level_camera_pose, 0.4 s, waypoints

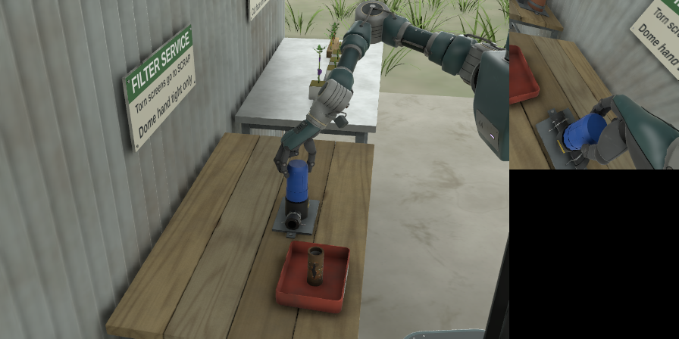R 98 747 1317, 1 100 0, -97 1 -25, 48, tips 14 14 124, 24 78 125, 6 77 125, -9 40 61, -20 39 55. Camera 898, -1 49 87, 100 2 0
R525687579501600500403501475048t500500500i500500500m500500500r500500500l500500500

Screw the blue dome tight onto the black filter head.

R524687579501600500417501556034t505541487i497478495m500480494r500500497l500501497
